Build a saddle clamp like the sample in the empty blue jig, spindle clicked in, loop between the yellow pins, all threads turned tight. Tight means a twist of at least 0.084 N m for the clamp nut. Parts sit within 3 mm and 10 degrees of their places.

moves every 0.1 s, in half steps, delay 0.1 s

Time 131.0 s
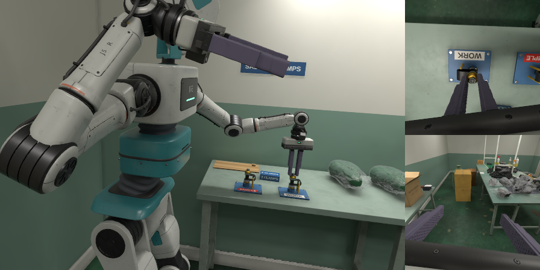C513 R535497370593529479475511404128e441536348 L611615559500600500402500479021e538563569

L500500500500418500500
L500502500500460500500
hold
L500500500
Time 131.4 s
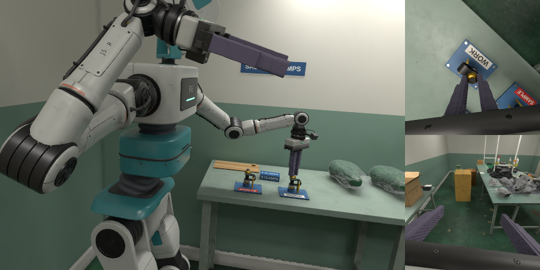C513 R535497370593529479475511404128e441536348 L611615559500600499423499436021e538564566

L500498500500500500479
L500500500
hold
hold
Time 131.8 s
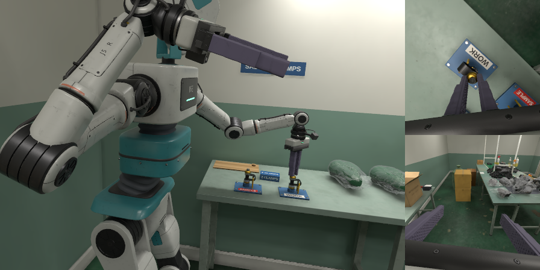C513 R535497370593529479475511404128e441536348 L611615559500600499423499436021e538564566

hold
hold
L500500500500524500500
L500500500500568500500
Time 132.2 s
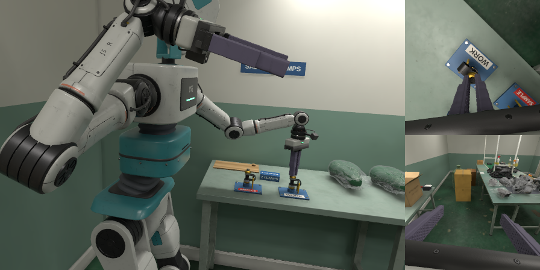C513 R535497370593529479475511404128e441536348 L611615559500600500422499438012e538564567

L500500500500598500500
L500500500500606500500
L500500500500606500500
L500500500500606500500
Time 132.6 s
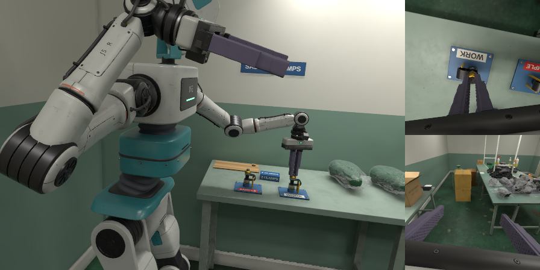C513 R535497370593529479475511404128e441536348 L611615559500600500401500514012e538562571

L500500500500606500500e500482522
L500500500500606500500
L500500500500608500500
L500500500500608500500
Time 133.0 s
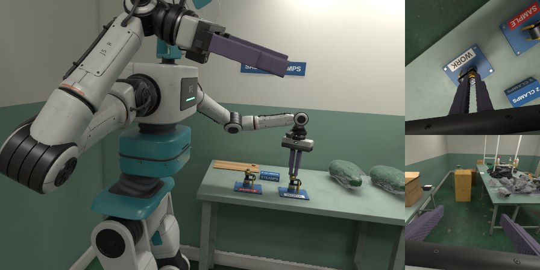C513 R535497370593529479475511404128e441536348 L611615559500600500442500581012e538558575

L500500500500606500500
L500500500500606500500
L500500500500608500500
L500500500500608500500
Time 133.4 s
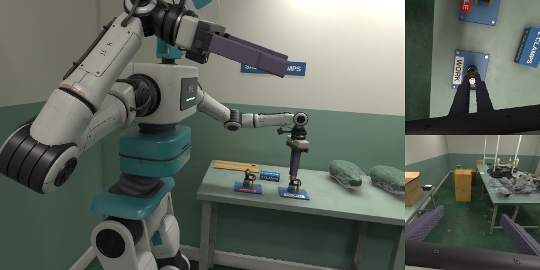C513 R535497370593529479475511404128e441536348 L611615559500600500508500600012e538556577

L500500500500606500500
L500500500500606500500
L500500500500606500500
L500500500500608500500
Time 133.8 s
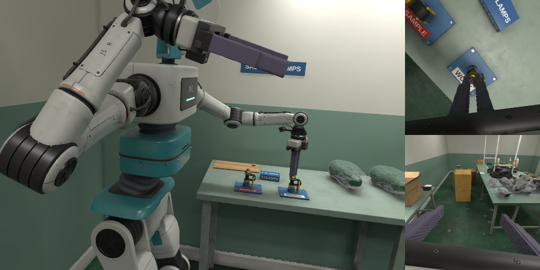C513 R535497370593529479475511404128e441536348 L611615559500600500583500555012e538553579

L500500500500608500500
L500500500500606500500
L500500500500606500500
L500500500500608500500
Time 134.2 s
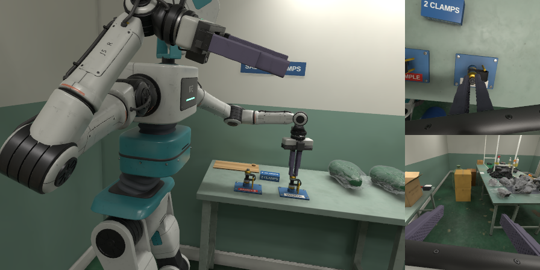C513 R535497370593529479475511404128e441536348 L611615559500600500599500488012e539551581

L500500500500608500500
L502500501500606500500
L502500501500606500500
L500500500500606500500
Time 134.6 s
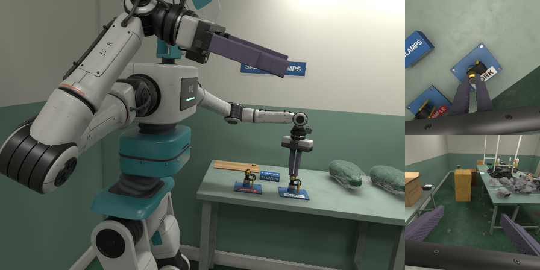C513 R535497370593529479475511404128e441536348 L611615559500600500560500420012e539549582

L500500500500584500500
L500500500500540500500
L500500500500510500500
hold
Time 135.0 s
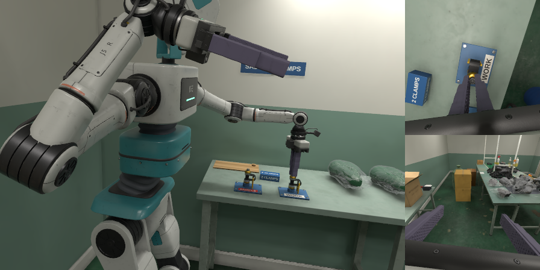C513 R535497370593529479475511404128e441536348 L611615559500600500517500401012e539548582

hold
L502500501500500500510
L500500500500500500509
hold
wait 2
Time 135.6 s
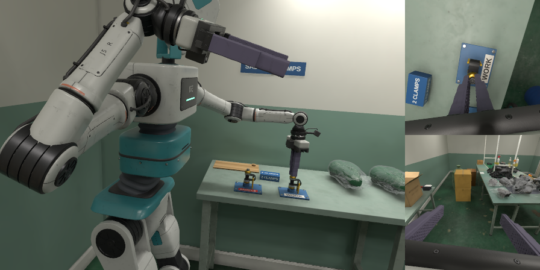C513 R535497370593529479475511404128e441536348 L611615559500600500516500401021e539548582

hold
L500500500500476500500e501494503
L500500500500434500500
L502498501500404500500
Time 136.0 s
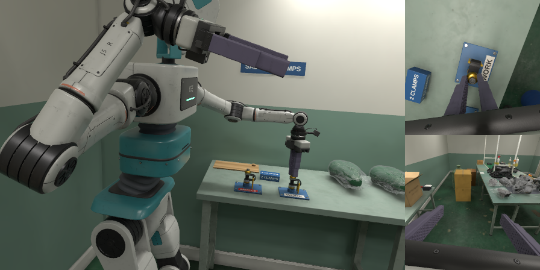C513 R535497370593529479475511404128e441536348 L611615559500600500538500408021e539548582

L500500500500394500500
L500500500500392500500
L498500499500392500500
L500502500500394500500
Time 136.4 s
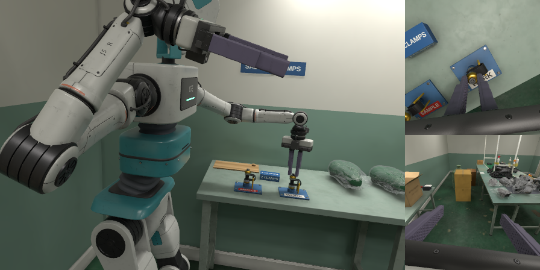C513 R535497370593529479475511404128e441536348 L611615559500600500593500464021e538550581

L500500500500394500500
L500500500502392501500
L500500500502392501500
L501500498500394500500
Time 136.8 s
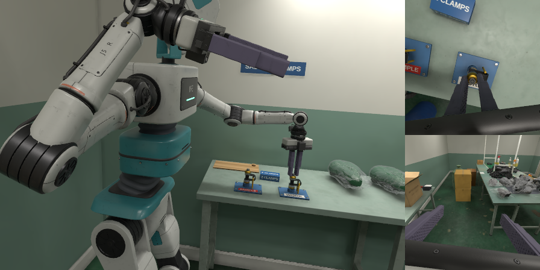C513 R535497370593529479475511404128e441536348 L611615559500600500591500542021e538553579

L500500500500394500500
L499502502500394500500e499508497
L500500500500392500500
L500498500500392500500
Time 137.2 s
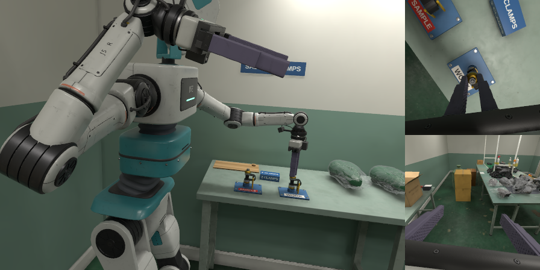C513 R535498370593529479475511404128e441536348 L611615559500600500533499595021e538555578

L498500499500394500500
L500502500500394500500
L500500500500394500500
L500500500500392500500
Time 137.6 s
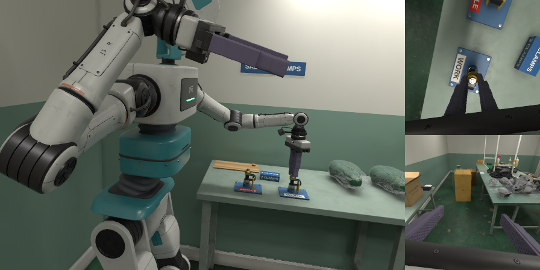C513 R535497370593529479475511404128e441536348 L611615559500600500455500589021e538558575

L500500500500392500500
L500502500500394500500
L500500500500394500500
L500500500500394500500e499510487
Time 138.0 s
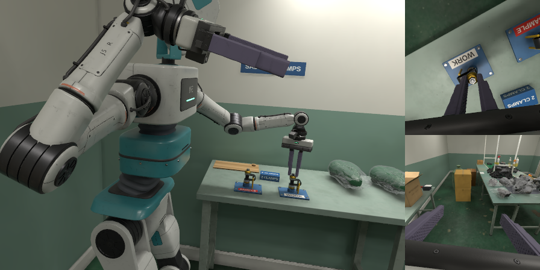C513 R535497370593529479475511404128e441536348 L611615559500600500402500519021e538561571

L500500500500394500500
L500500500500392500500
L500500500500392500500
L500500500500418500500
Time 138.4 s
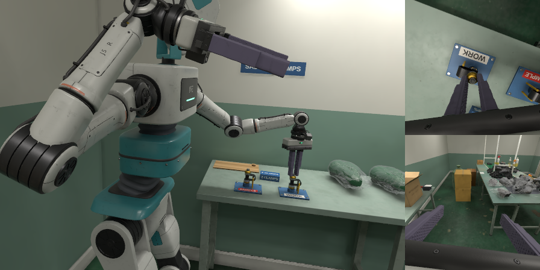C513 R535497370593529479475511404128e441536348 L611615559500600499413499451021e538564568

L500500500500460500500
L500500500
hold
L500500500501502498479
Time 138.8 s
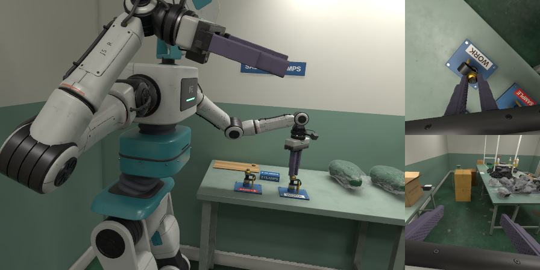C513 R535497370593529479475511404128e441536348 L611615559500600499423499436021e538565567

hold
hold
hold
hold
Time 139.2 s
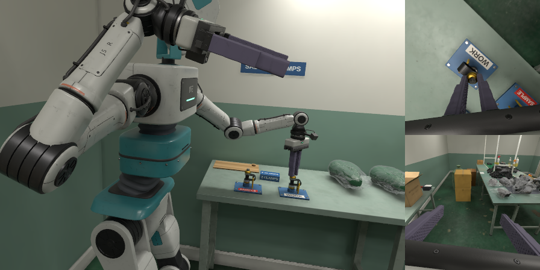C513 R535497370593529479475511404128e441536348 L611615559500600500423500436012e538565567

hold
L500500500500524500500
L500500500500566500500
L500500500500596500500
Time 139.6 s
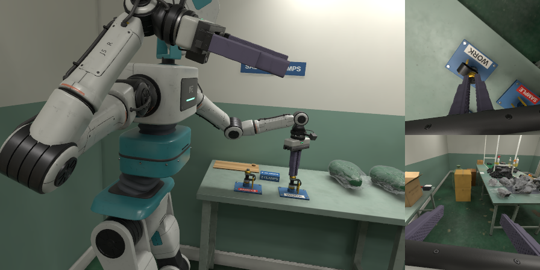C513 R535497370593529479475511404128e441536348 L611615559500600500407500464012e538564568

L500500500502606501500e502480523
L500500500502606501500
L500500500500606500500
L500500500500608500500
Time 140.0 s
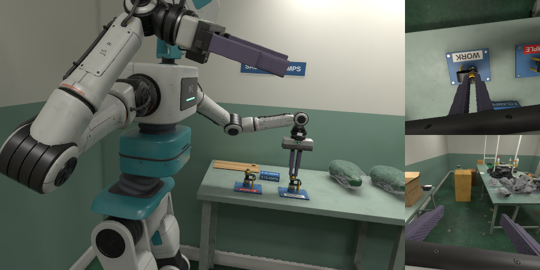C513 R535497370593529479475511404128e441536348 L611615559500600500410500543012e538561572

L500500500500608500500
L500500500500606500500
L500500500500606500500
L500500500502608501500
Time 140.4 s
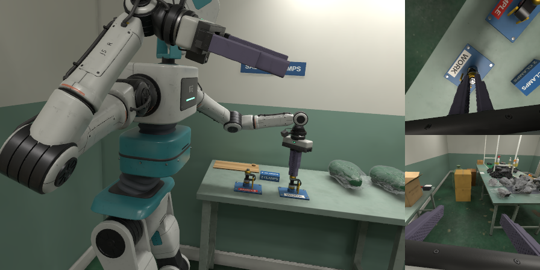C513 R535497370593529479475511404128e441536348 L611615559500600500468500595012e538558576

L500500500502608501500
L500500500500606500500
L500500500500606500500
L500500500500606500500
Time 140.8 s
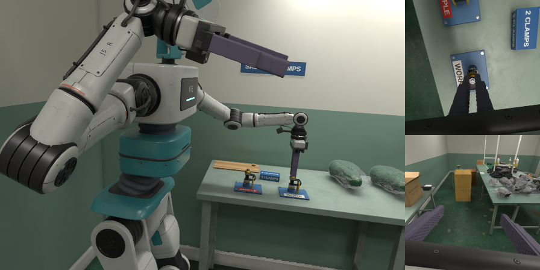C513 R535497370593529479475511404128e441536348 L611615559500600500537500593012e538555578

L500500500500608500500
L500500500500608500500
L500500500500606500500
L500500500500606500500
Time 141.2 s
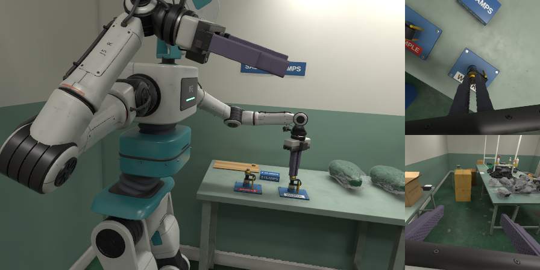C513 R535497370593529479475511404128e441536348 L611615559500600500596500528012e538553579

L500500500500608500500
L500500500500608500500
L500500500500606500500e502482511
L502500501500606500500
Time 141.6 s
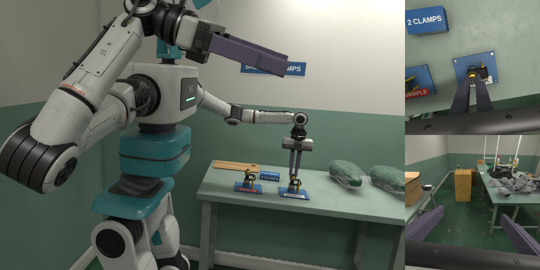C513 R535497370593529479475511404128e441536348 L611615559500600500587500450012e539550581

L502500501500606500500
L500500500500608500500
L500500500500608500500
L502500501500582500500
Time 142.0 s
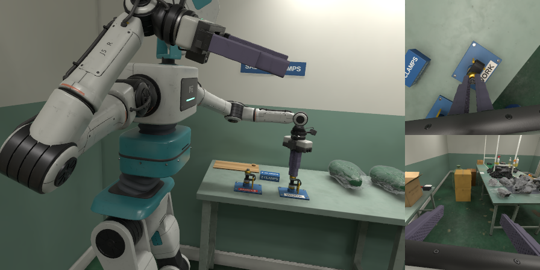C513 R535497370593529479475511404128e441536348 L611615559500600500526500403012e539548582

L502500501500540500500
hold
hold
L500500500500500500510
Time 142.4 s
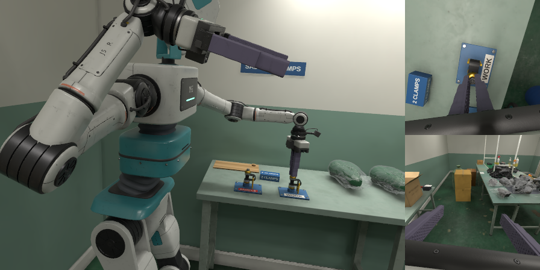C513 R535497370593529479475511404128e441536348 L611615559500600500516500401012e539547582

L500500500500500500509
hold
hold
L500500500500492500500
L500500500500454500500
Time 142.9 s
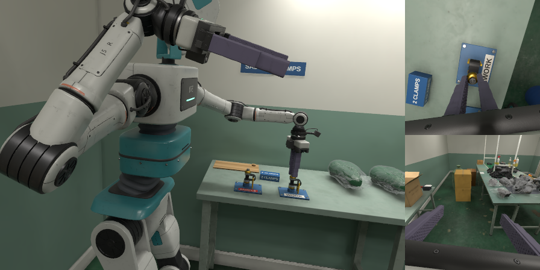C513 R535497370593529479475511404128e441536348 L611615559500600500518500402021e539547582

L500500500500414500500
L500500500500396500500
L500500500500394500500
L500500500500394500500
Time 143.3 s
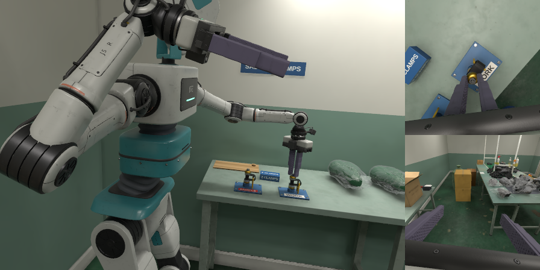C513 R535497370593529479475511404128e441536348 L611615559500600500572500430021e539549581

L500502500500394500500
L500502500500394500500
L500500500502392501500
L498500499502392501500
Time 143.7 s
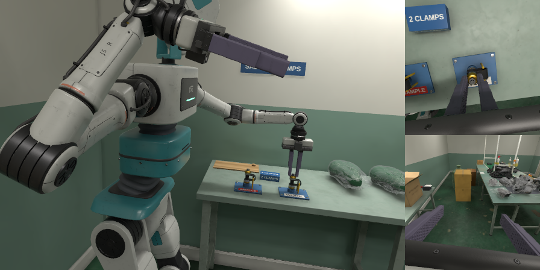C513 R535497370593529479475511404128e441536348 L611615559500600500600500503021e539552580

L498500499500394500500e499506497
L500500500500394500500
L502500501500392500500
L500500500500392500500
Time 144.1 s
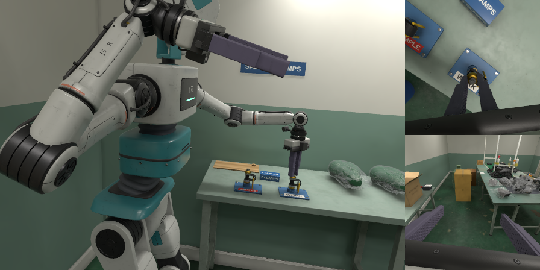C513 R535497370593529479475511404128e441536348 L611615559500600500559500581021e538554579

L500500500500394500500
L500500500500394500500
L500500500500394500500
L500500500500394500500
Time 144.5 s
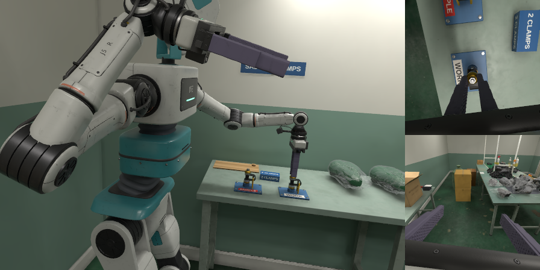C513 R535497370593529479475511404128e441536348 L611615559500600500483500599021e538557576

L500500500500392500500
L500500500500392500500
L498502499500394500500e499508490
L500500500500394500500
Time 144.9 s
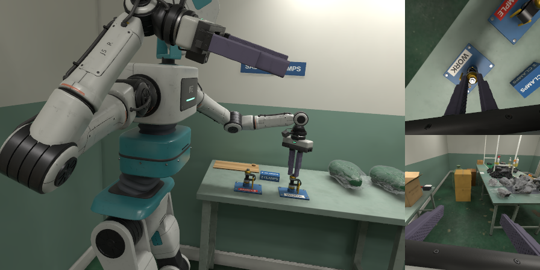C513 R535497370593529479475511404128e441536348 L611615559500600500423500564021e538560574

L500500500500394500500
L500500500500392500500
L500500500500392500500
L500500500500394500500
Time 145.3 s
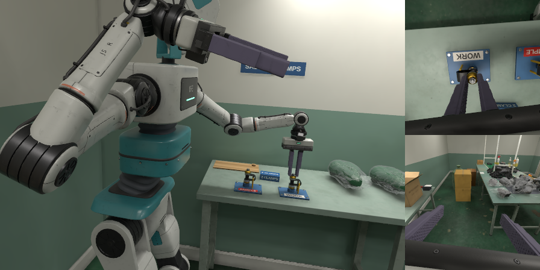C513 R535497370593529479475511404128e441536348 L611615559500600500401500489021e538562570

L500500500500402500500
L500500500500438500500
L500502500500478500500
hold
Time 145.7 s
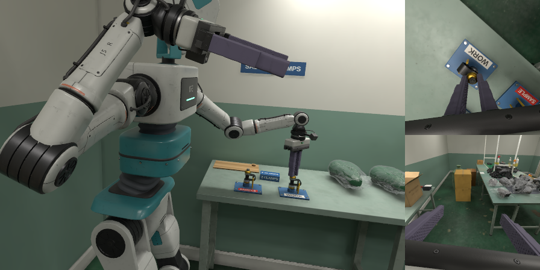C513 R535497370593529479475511404128e441536348 L611615559500600499423499436021e538564567

L500500500500500500479
hold
hold
hold
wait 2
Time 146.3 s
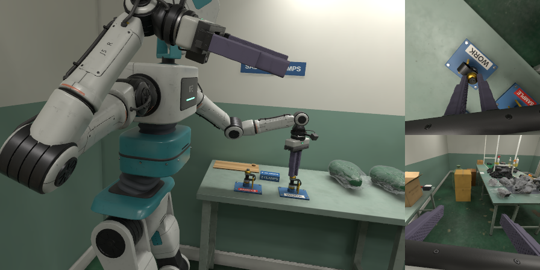C513 R535497370593529479475511404128e441536348 L611615559500600499423499436013e538564567

hold
hold
L500500500500508500500
L500500500500546500500
L500500500500586500500e500488522
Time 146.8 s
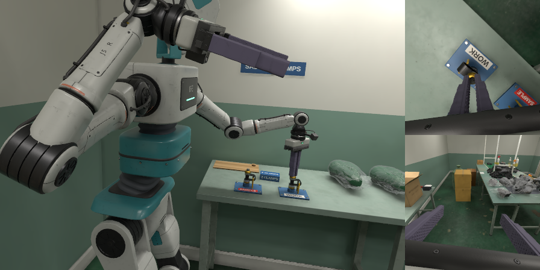C513 R535497370593529479475511404128e441536348 L611615559500600500414500448012e538564567

L500500500500606500500
L500500500500610500500
L500500500500610500500
L500500500500608500500
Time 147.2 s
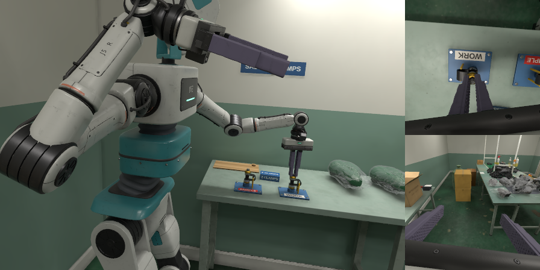C513 R535497370593529479475511404128e441536348 L611615559500600500401500516012e538561572

L500500500500608500500
L500500500500610500500
L500500500500610500500
L502500501500610500500
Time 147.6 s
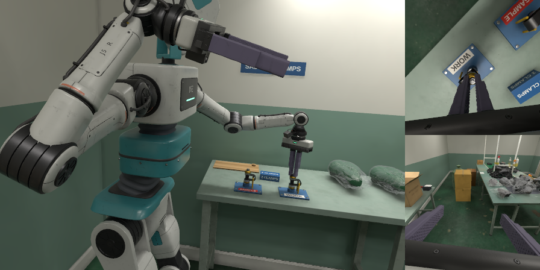C513 R535497370593529479475511404128e441536348 L611615559500600500453500588012e538558575

L502500501500610500500e501480517
L500500500501610498500
L500500500501610498500
L502500501500610500500
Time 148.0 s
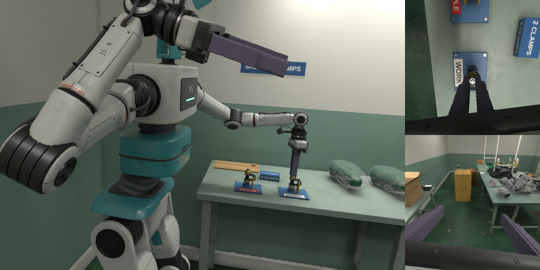C513 R535497370593529479475511404128e441536348 L611615559500600500523500597012e538555578

L502500501500610500500
L500500500500610500500
L500500500501610498500
L500500500501610498500
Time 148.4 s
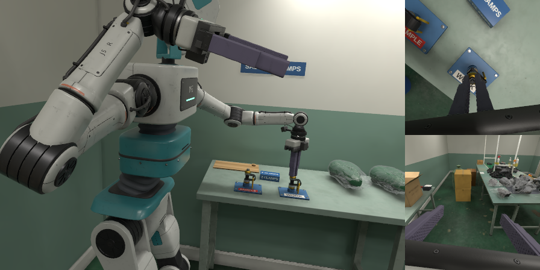C513 R535497370593529479475511404128e441536348 L611615559500600500587500549012e538552580

L502500501500610500500
L500502500500610500500
L500502500500610500500
L500502500500608500500
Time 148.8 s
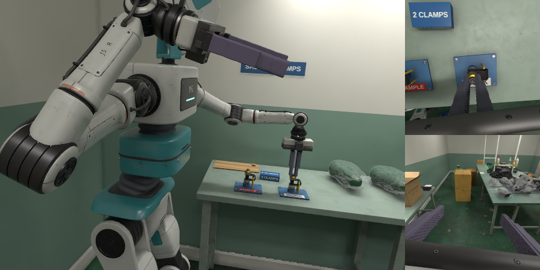C513 R535497370593529479475511404128e441536348 L611615559500600500591500459012e539550581

L500502500500590500500
L500502500500572500500
L500502500500564500500
L500502500500562500500
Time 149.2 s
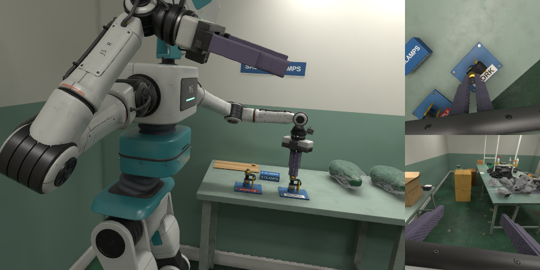C513 R535497370593529479475511404128e441536348 L611615559500600500558500419012e539549582

L500502500500562500500
L500502500500558500500
L500502500500536500500
L500502500500514500500
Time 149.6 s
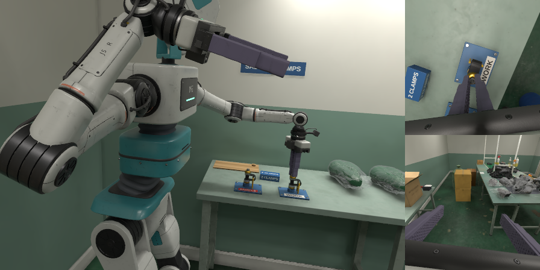C513 R535497370593529479475511404128e441536348 L611615559500600500518500402012e539548582

hold
hold
hold
L500502500500502500500
L500502500500514500500
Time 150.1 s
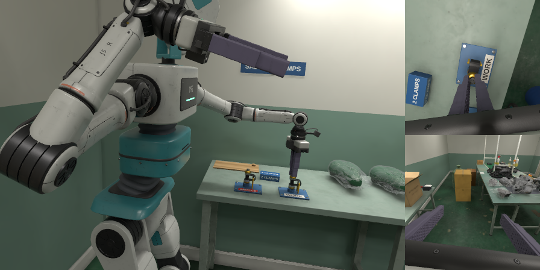C513 R535497370593529479475511404128e441536348 L611615559500600500515500401012e539548582

L500502500500528500500
L500502500500534500500
L500502500500532500500
L500502500500520500500
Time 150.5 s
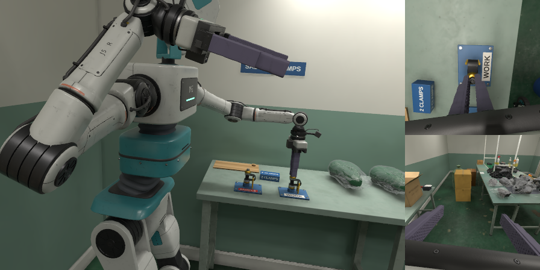C513 R535497370593529479475511404128e441536348 L611615559500600500492500400012e539548582

L500502500500508500500
hold
hold
L500502500500500500510
L500502500500500500509
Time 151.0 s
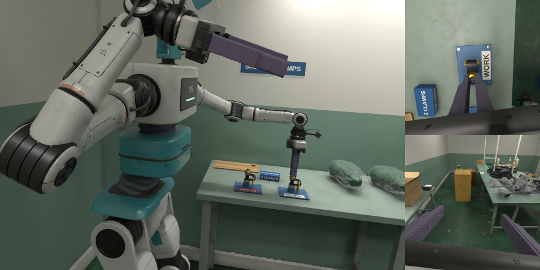C513 R535497370593529479475511404128e441536348 L611615559500600500490500400012e539547582

hold
hold
hold
hold
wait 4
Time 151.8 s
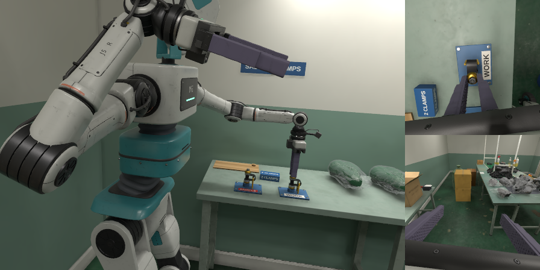C513 R535497370593529479475511404128e441536348 L611616559500600500491500400021e539548582

L500500500500480500500
L500500500500442500500e500498500
L500500500500416500500
L500500500498408499500
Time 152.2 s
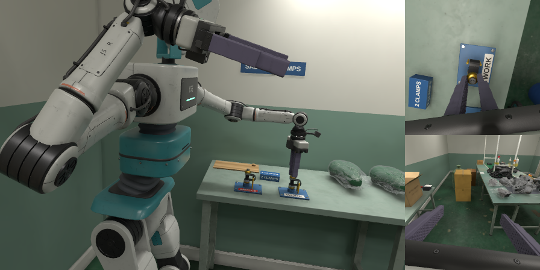C513 R535497370593529479475511404128e441536348 L611616559500600500535500406021e539548582

L500500500498408499500
L502500501500408500500
L503500499500428500500
L501500498500466500500
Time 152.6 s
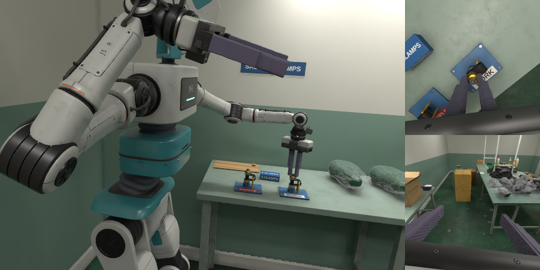C513 R535497370593529479475511404128e441536348 L611615559501600500579499439021e539549582

hold
L500500500500500500500
L500500500500500500479
hold
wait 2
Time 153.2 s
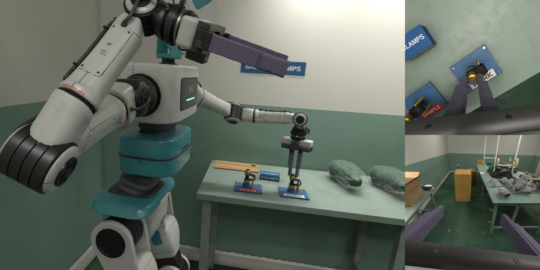C513 R535497370593529479475511404128e441536348 L611615559500600500581500442019e539549581

L500500500500500500500
L500502500
L500502500500508500500
L500502500500522500500
L500502500500532500500
